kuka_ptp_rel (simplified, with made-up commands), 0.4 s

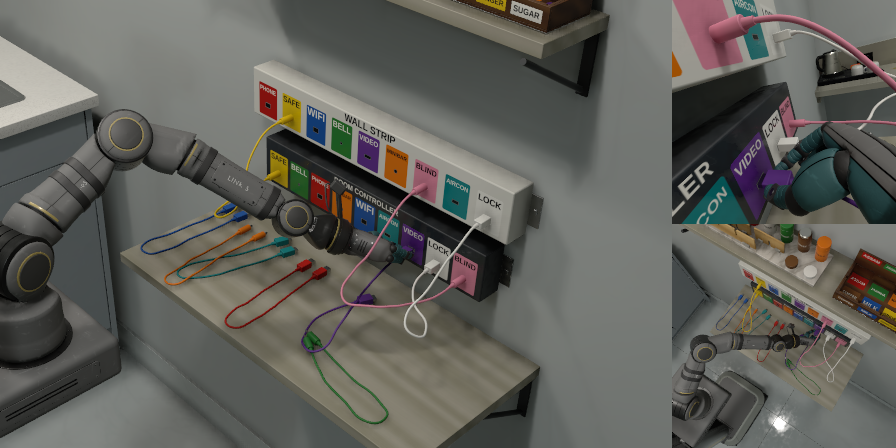R joints -12 59 -51 86 7 -9 110, 648 -297 142, 86 -6 -50, -6 -100 0, 5, tips 12 29 104, 13 54 105, 6 38 53. Torso joints 574. Base. Camera -461 -1205 1139, 60 58 -55, 71 -70 3

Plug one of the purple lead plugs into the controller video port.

PTP_REL {A1 1.88, A2 -1.02, A3 2.37, A4 -1.58, A5 -0.78, A6 1.64, A7 0.03}
GRIP(0.0)
SET_thumb({thumb_x 1.4, thumb_y 10.1, thumb_z -7.1})
SET_index({index_x 1.8, index_y -9.1, index_z -7.0})
